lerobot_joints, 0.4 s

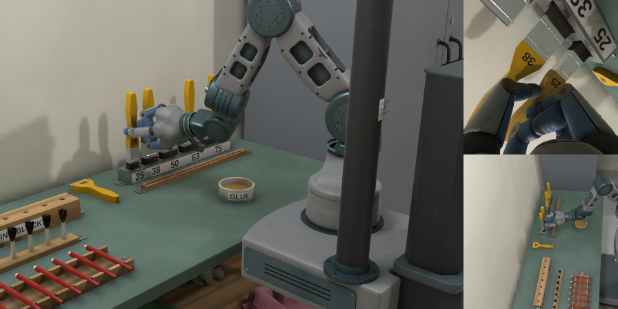R joints 63 -86 35 127 24 -56 -64, 672 -20 136, 96 16 -24, -15 99 4, 11, tips 0 -12 156, -15 0 128, 0 17 161, 23 0 97. Torso joints 568. Base. Camera -534 1012 615, 62 -72 -33, -75 -66 2
{"j1.pos": 63.5, "j2.pos": -86.3, "j3.pos": 35.2, "j4.pos": 127.1, "j5.pos": 24.1, "j6.pos": -55.8, "j7.pos": -64.2, "grip.pos": 7, "thumb_x.pos": 0.0, "thumb_y.pos": -12.4, "thumb_z.pos": 156.1, "index_x.pos": -15.1, "index_y.pos": 0.0, "index_z.pos": 128.3, "middle_x.pos": 0.0, "middle_y.pos": 17.3, "middle_z.pos": 160.8, "ring_x.pos": 22.9, "ring_y.pos": 0.0, "ring_z.pos": 96.6, "t1.pos": 567.9, "forward.pos": 0.0, "left.pos": 0.0, "turn_left.pos": 0.0}

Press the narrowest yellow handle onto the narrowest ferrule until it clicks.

{"j1.pos": 63.4, "j2.pos": -86.6, "j3.pos": 38.1, "j4.pos": 126.3, "j5.pos": 25.4, "j6.pos": -56.8, "j7.pos": -62.5, "grip.pos": 2, "thumb_x.pos": 0.0, "thumb_y.pos": -17.0, "thumb_z.pos": 161.3, "index_x.pos": -18.4, "index_y.pos": 0.0, "index_z.pos": 125.0, "middle_x.pos": 0.0, "middle_y.pos": 4.1, "middle_z.pos": 154.8, "ring_x.pos": 23.6, "ring_y.pos": 0.0, "ring_z.pos": 98.5, "t1.pos": 567.3, "forward.pos": 0.0, "left.pos": 0.0, "turn_left.pos": 0.0}
